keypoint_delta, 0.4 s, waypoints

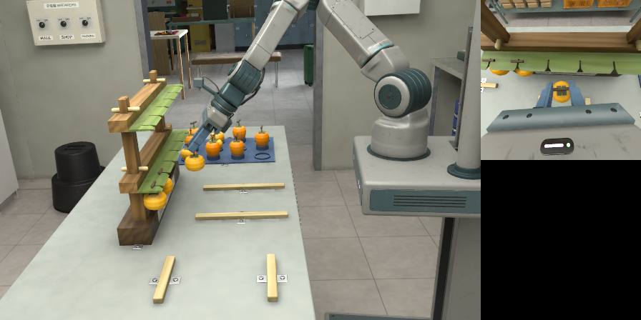R -146 413 1189, -64 76 -6, -9 0 100, 31. Base. Camera 581, -2 36 93, 100 5 0

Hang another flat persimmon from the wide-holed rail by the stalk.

R469509454494500525506500516 B499500500
